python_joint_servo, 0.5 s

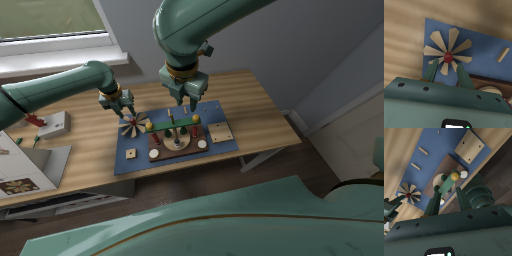R joints 132 17 -117 112 132 -79 148, 418 -53 264, 8 -4 -100, -65 -76 -2, 38. L joints 89 33 -96 79 112 -93 75, 560 200 101, -1 0 -100, 0 -100 0, 44. Torso joints 298. Base. Camera 149 -14 568, 51 -11 -85, -21 -98 0
right.servo_j([2.296, 0.290, -2.038, 1.960, 2.310, -1.383, 2.579])
right.gripper.move(0.038)
left.servo_j([1.548, 0.569, -1.670, 1.372, 1.951, -1.621, 1.308])
left.gripper.move(0.044)
torso.move(0.298)
base.move(0.000, 0.000, 0.000)

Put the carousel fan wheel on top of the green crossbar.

right.servo_j([2.324, 0.678, -2.088, 2.186, 2.160, -1.481, 2.224])
left.servo_j([1.514, 0.557, -1.668, 1.348, 1.910, -1.583, 1.287])
